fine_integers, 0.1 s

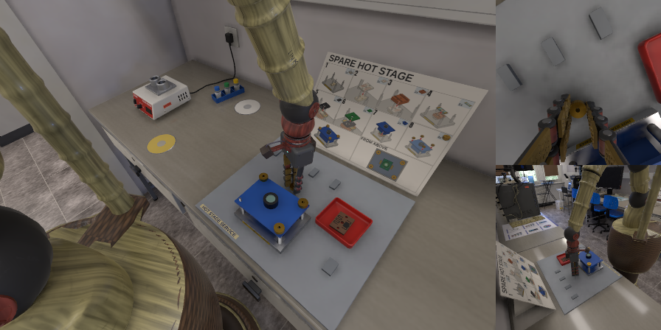R 296 457 34, 0 0 -100, 55 -83 0, 22. Base. Camera 335 0 615, -25 64 -73, 96 25 -10
29596,45650,3397,30069,9025,-19,2230,0,0,0

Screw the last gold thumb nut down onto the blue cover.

29600,45724,4154,29570,10518,-40,1665,13,-7,-1
